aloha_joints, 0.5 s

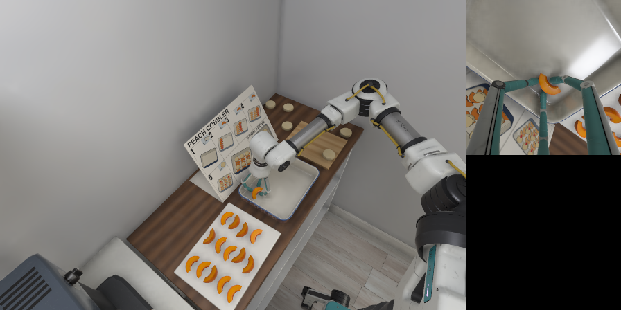R joints 98 52 -109 115 81 -73 -31, 572 -236 20, 10 -1 -99, -8 100 -2, 29, tips 0 -19 199, 20 11 199, -19 11 200. Torso joints 343. Base. Camera 301 316 989, 36 -53 -77, -87 -48 -7
[1.718, 0.914, -1.910, 2.005, 1.415, -1.278, -0.538, 0.17, 0.000, -0.019, 0.199, 0.020, 0.011, 0.199, -0.019, 0.011, 0.200, 0.343, 0.000, 0.000, 0.000]

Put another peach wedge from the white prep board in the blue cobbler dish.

[1.765, 0.910, -1.890, 2.037, 1.460, -1.321, -0.516, 0.18, 0.000, -0.021, 0.199, 0.022, 0.013, 0.200, -0.019, 0.011, 0.200, 0.343, 0.000, 0.000, 0.000]
